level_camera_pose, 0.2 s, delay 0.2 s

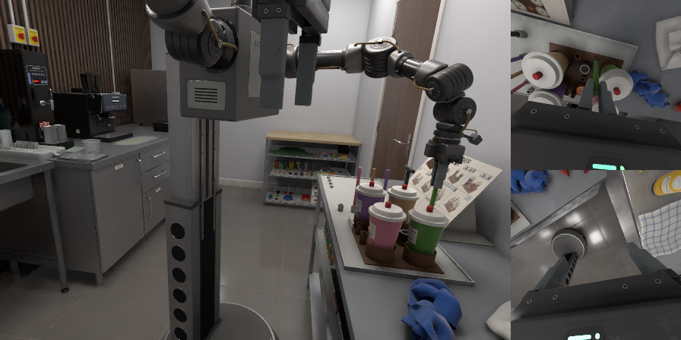R 39 3 320, 0 100 0, -40 0 -92, 110. L 537 230 769, 0 100 0, -15 0 -99, 11. Base. Camera 463, 1 27 96, 100 -5 0
R510501330500600500460500408110 L634557442500600500485500401011 B500500500

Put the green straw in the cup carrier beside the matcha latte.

L634564442500600500485500401007
